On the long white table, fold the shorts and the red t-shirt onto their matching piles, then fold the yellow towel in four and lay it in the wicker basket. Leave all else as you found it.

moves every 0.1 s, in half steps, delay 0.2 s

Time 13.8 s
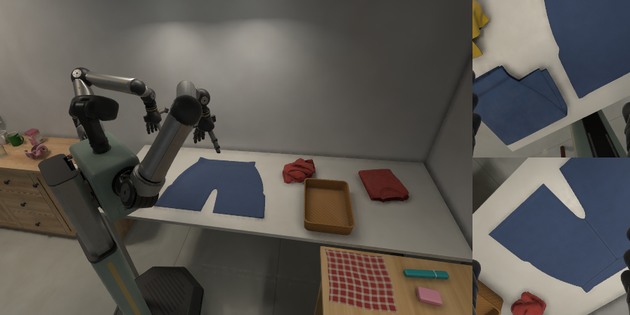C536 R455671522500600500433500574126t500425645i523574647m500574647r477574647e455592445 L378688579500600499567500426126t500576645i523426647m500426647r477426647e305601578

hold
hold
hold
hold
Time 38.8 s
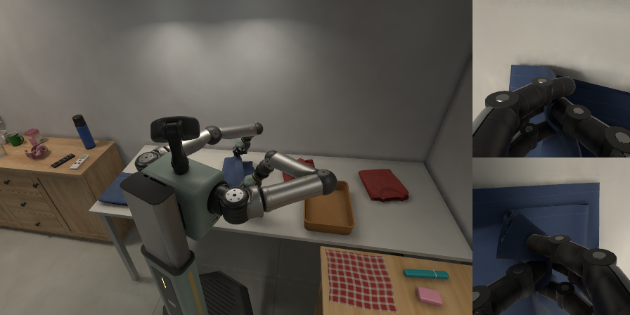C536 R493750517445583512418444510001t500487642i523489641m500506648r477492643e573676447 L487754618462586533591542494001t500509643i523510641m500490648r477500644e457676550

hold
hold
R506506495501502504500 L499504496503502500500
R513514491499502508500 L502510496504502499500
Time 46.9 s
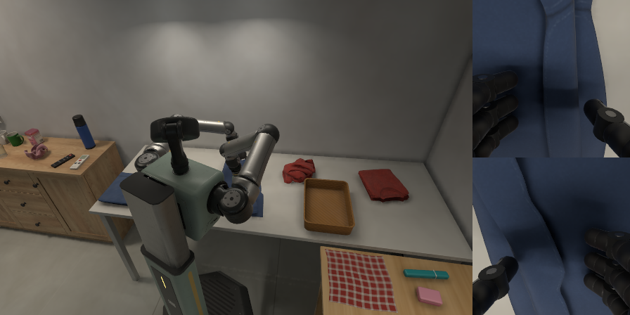C536 R497767535526597495404526513059t500460645i523538646m500538646r477538647e524653501 L496767590525597495596475487059t500539645i523462646m500462647r477462647e409672578

hold
Rr500501500
hold
L502498496
R502500496
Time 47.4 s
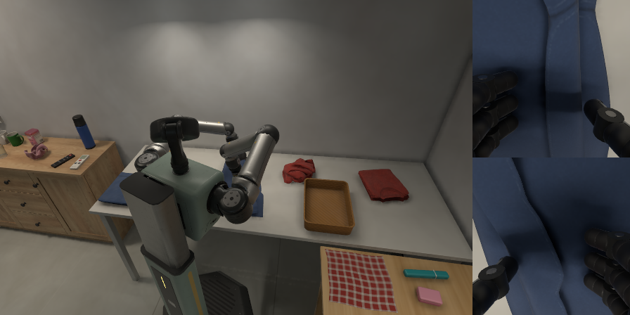C536 R497767535525597495404526513059t500460645i523538646m500538646r477538647e524653501 L496768590525597495596475487059t500539645i523462646m500462647r477462647e409672578

hold
Rr500501500
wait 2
R507500496 L509498498
R516500494 L517498495
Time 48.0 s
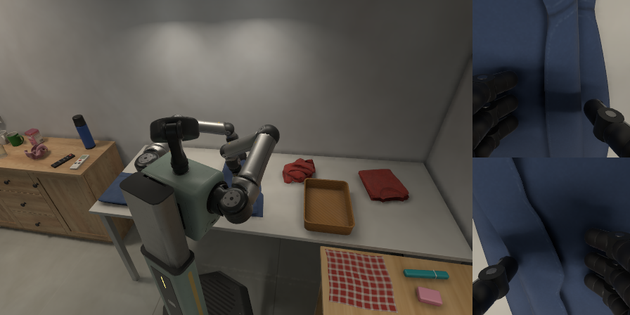C536 R497767534525597495404526513059t500460645i523538646m500538646r477538646e525653501 L496768590525597495596475487060t500539645i523462646m500462647r477462647e409672578

R525498492 L526498493
R530498492 L530498492
R533500492 L532498493
R533500489 L532498493
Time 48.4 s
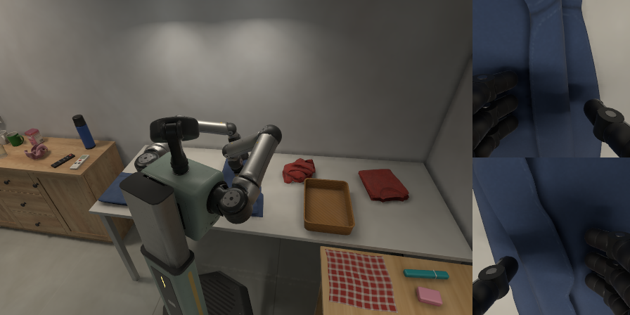C536 R502767533525597495404526513060t500460645i523538646m500538646r477539646e528652499 L501768589525597495596475487060t500539645i523462646m500462647r477462647e414672577

R532500491 L532498493
R532500491 L530498492
R532500491r500498501 L529498493
R532500491e516498488 L529498493
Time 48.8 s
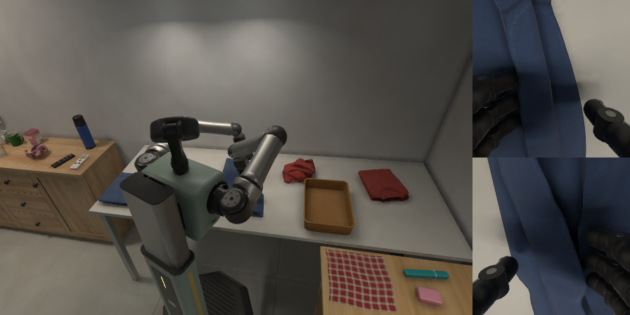C536 R509767532525597495404526513060t500460645i523538646m500538646r477540646e533652496 L508768588525597495596475487060t500539645i523462646m500462647r477462647e421673575

R532500491e513494488 L529498493
R532500491r500497500 L527498495
R532500491 L527498495
R535500491r500496500 L529498493
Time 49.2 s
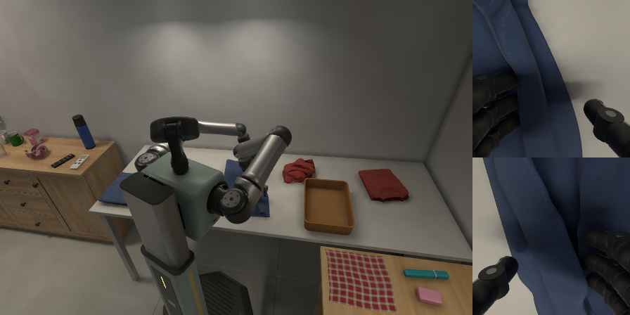C536 R516767531525597495404525513060t500460645i523538646m500538646r477540647e537650493 L514768587525597495596475487060t500539645i523462646m500462647r477462647e427674572

R533500492 L527498495
R532500491 L526498493
R529500490r500496499 L523498493
R527500492 L520500496
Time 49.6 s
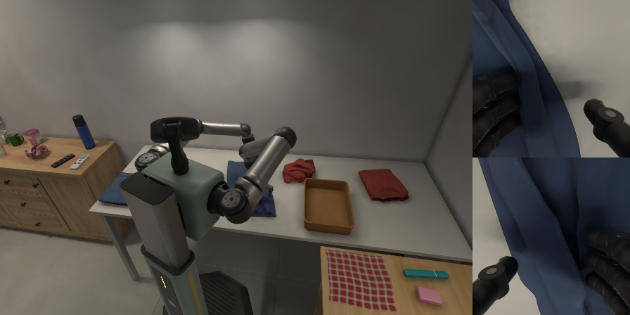C536 R523767529525597495404526513060t500460645i523538646m500538646r477539647e541650489 L521767586525597495596475487060t500539645i523462646m500462647r477462647e434675569

R522500494 L516500497
R516500497 L510498496
L506496498
hold
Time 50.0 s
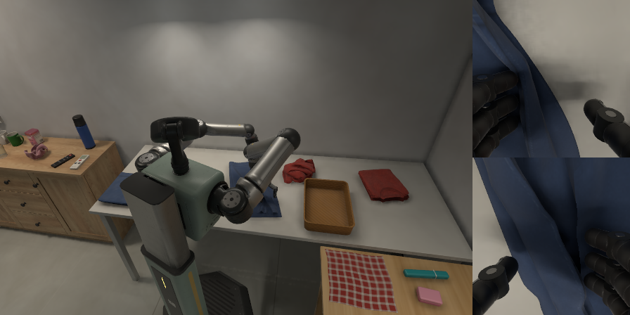C536 R528767528525597495404526513060t500460645i523538646m500538646r477537646e544650487 L525768586525597495596475487060t500539645i523462646m500462647r477462647e438675566

L499498499
Rr500498500
hold
Rm500500501
hold
L496498498
hold
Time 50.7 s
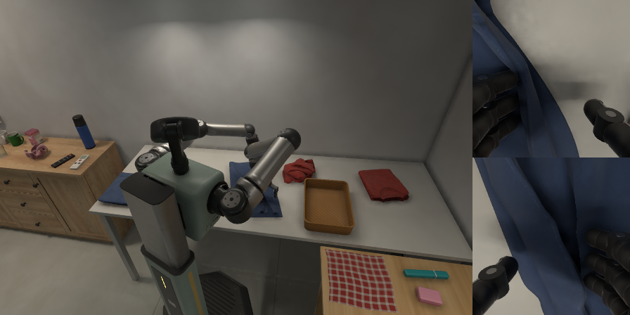C536 R528767528525597495404526513060t500460645i523538646m500538647r477537646e544650486 L525768586525597495596475487060t500539645i523462646m500462647r477462647e438675566

Rr500499501
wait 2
R500480497t500499500i500501500m500501500r500499500 L499480499t500501500i500499500m500499500r500499500
R500460497t500496500i500504500m500505499r500504500 L499460499t500505500i500496500m500496500r500496500
R499450499499494501500t500492500i500508500m500508499r500509500e498466483 L497448497497494500500t500508500i500492500m500492500r500492500
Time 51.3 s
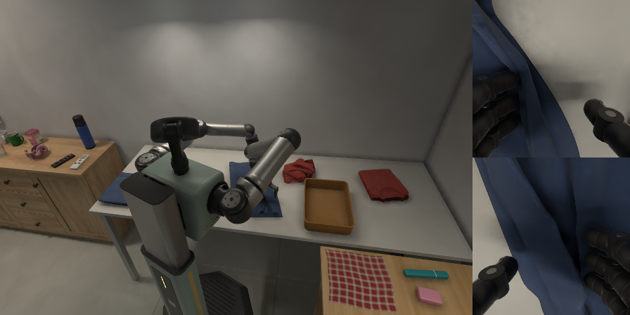C536 R528766528525597495404526513060t500460645i523538646m500538647r477537647e544649486 L525767586525597495596475487060t500539645i523462646m500462647r477462647e438674566

R499450499498486504500t500491500i500509500m500509500r500510500e500464479 L495448494497488503500t500509500i500491500m500491500r500491500
R501454499498480507500m500506500 L490454495496480504500t500507500
R504464496498474510500 L485462492496474504500
R509472495498472510500 L478470490496472504500
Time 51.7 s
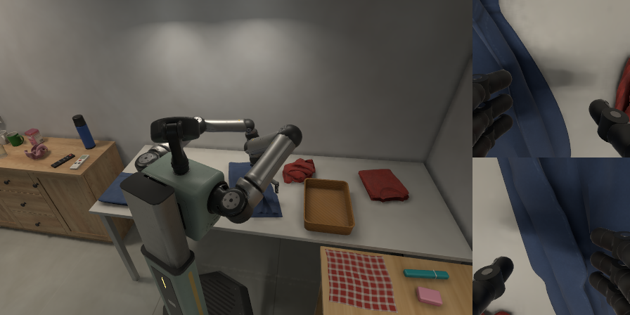C536 R528756528524597496403524506075t500453645i523546647m500546647r477546647e545641480 L524757585524597496597475494075t500547645i523454646m500454647r477454647e436669566

R509474495498470510500 L472472490494472505500
R509476495498470510500e523498469 L465474488494472505500
R509478495498472510500e529510469 L464476486494472505500
R510480494498472510500e526510472 L460480485494472505500
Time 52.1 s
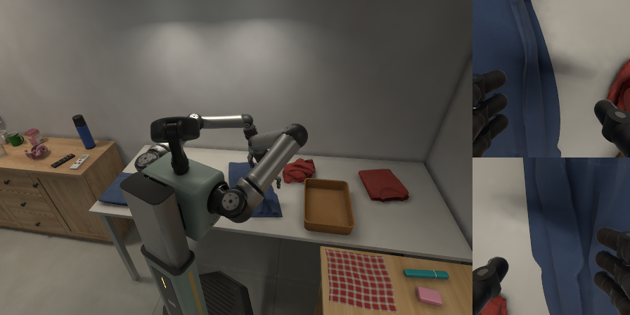C536 R530750527517599499403517484079t500451645i523548646m500548647r477547647e549639473 L519750584522598497597479515079t500549645i523452646m500452647r477452647e431666569

R512482495498470510500 L457482485495470507500e475482508
R512482495498470510500 L456482483495472507500e476474506
R510484494498472510500 L457482482494472505500e474472504
R509484495498472510500 L457484482494472505500e474474504
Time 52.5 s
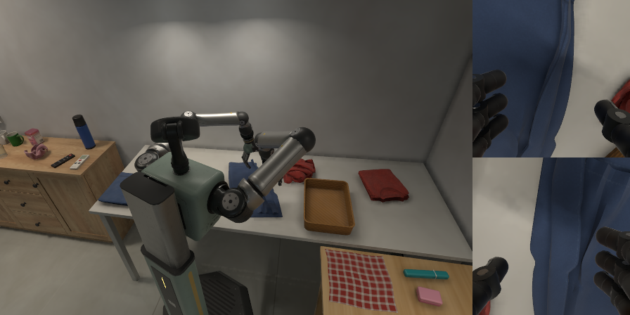C536 R532746527510600501408509463079t500451645i523548646m500548647r477547647e554639466 L511746581518598498591484537079t500549645i523452646m500452647r477452647e424662571

R509484498498470510500e514508485 L459484483494472505500e477482504
R507484499499470508500e518516487 L460484485494470505500e477482501
R506486498498470507500e512512489 L463484485494470505500e479480500
R504484499500470506500 L467482484496472504500e479482500
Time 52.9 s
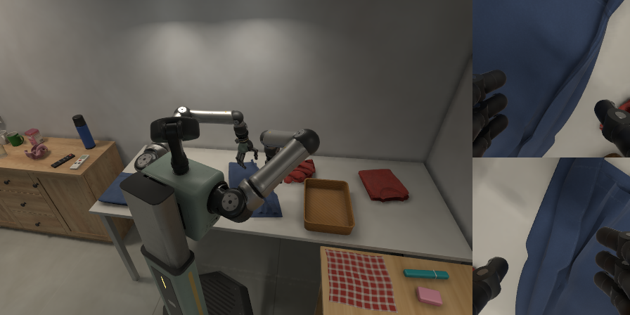C536 R535743526502600501418502443079t500451645i523548646m500548647r477547647e557640461 L502743578515599498581489557079t500549645i523452646m500452647r477452647e417657573

R503482500503470503500 L466484482497470503500e477484501
R503484500501470501500 L466484482497470503500e476480500
R504484502501470501500 L464484484494470502500e476482500
R504486504503470503500 L464484484494470502500e476484500
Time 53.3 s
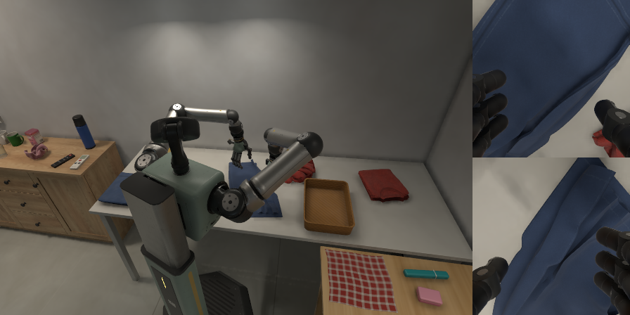C536 R536740526498600501433500426079t500451645i523548646m500548647r477547647e558639459 L494739574513599499566492574079t500549645i523452646m500452647r477452647e411652573

R505486506503470503500 L466486482497470503500e476478497
R505486506501470501500 L466486479497470503500e479482497
R504486507501468501500 L464486481497470503500e476492500
R502486509503468503500e501504504 L464488481497470503500e477488499
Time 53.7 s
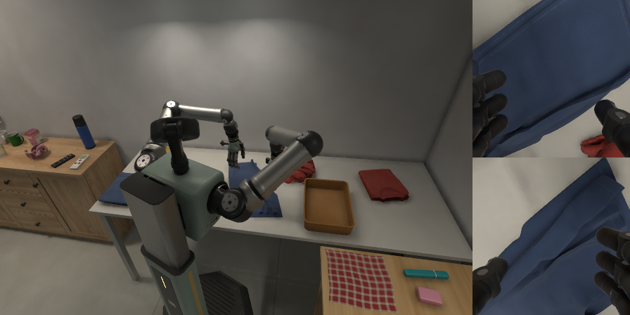C536 R537737527496600502452500412079t500451645i523548646m500548647r477547647e557637458 L487736571512599499548495588079t500549645i523452646m500452647r477452647e404648573

R502488509503470503500e507514505 L464488481496470504500e479480494
R505490509503470503500e502510509 L466488479496470504500e478484496
R505490509501470501500 L466490479496470501500
R502488511501472501500 L467490481496472501500
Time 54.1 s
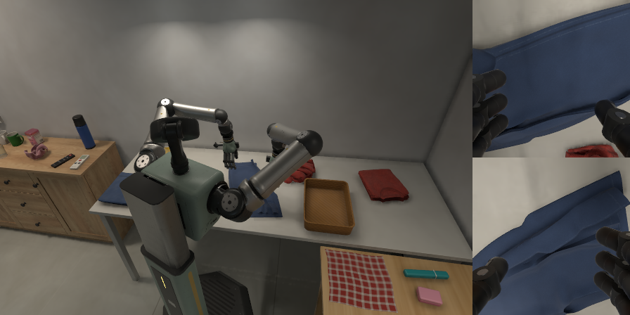C536 R538734529494600502474500403079t500451645i523548646m500548647r477547647e557638458 L479734567510599499526498597079t500549645i523452646m500452647r477452647e399644572

R499490511501474501500 L469492482497474503500e483490496
R501492507501478501500 L475494484497480503500e489480491
R503496503501484501500 L482494489499486501500e491484492
R501498501 L491496492499492501500
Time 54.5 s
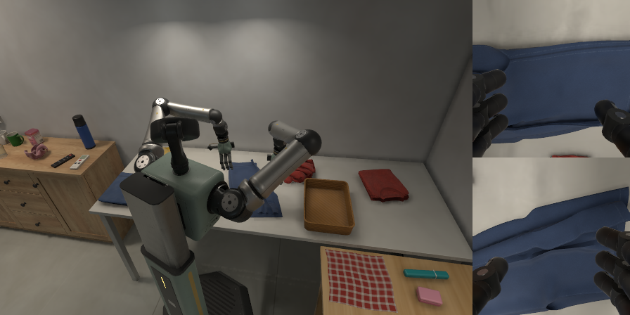C536 R539732532492600501495501400079t500451645i523548646m500548647r477547647e556637460 L473732563509600499505501600079t500549645i523452646m500452647r477452647e393642571

hold
hold
hold
L499498499
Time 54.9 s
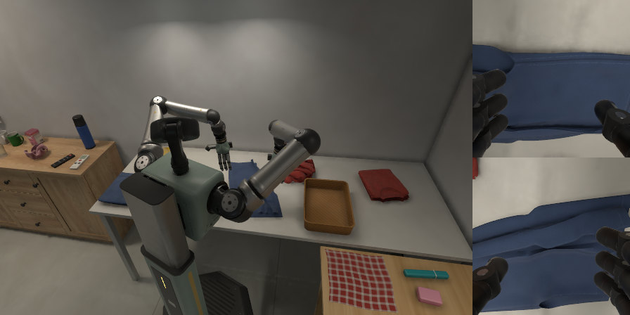C536 R539732533492600501500501400079t500451645i523548646m500548647r477547647e556636460 L471732562509600498500502600079t500549645i523452646m500452647r477452647e393641571

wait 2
R497496497
hold
R499498499
hold
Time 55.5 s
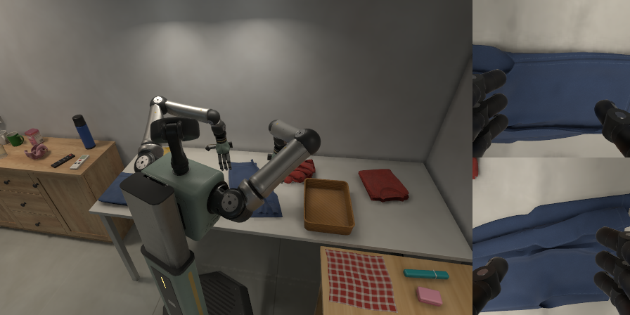C536 R539732532492600502500502400079t500451645i523548646m500548647r477547647e556636460 L471732562509600498500502600079t500549645i523452646m500452647r477452647e393641571

hold
R492504509 L502506496
R484508522 L506516492501500501500
R478514535 L510528491
R473522542500500497500 L513534491501498504500
R472526544 L513536488
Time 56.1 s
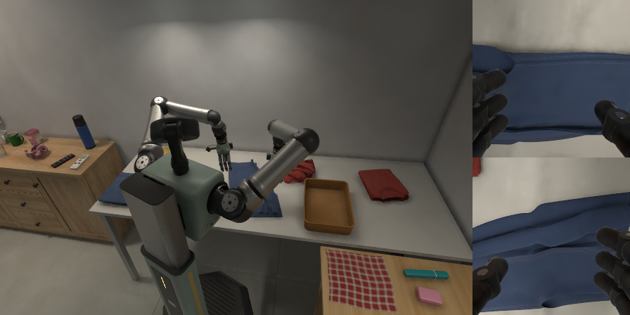C536 R537733536492600501500501400079t500451645i523548646m500548647r477547647e554638465 L472734561508600499501501600079t500549645i523452646m500452647r477452647e396643572

R472526541 L513536488501500504500
R471526536 L512536489
R471530534500500497500 L510538491501500504500
R471534531 L509538492
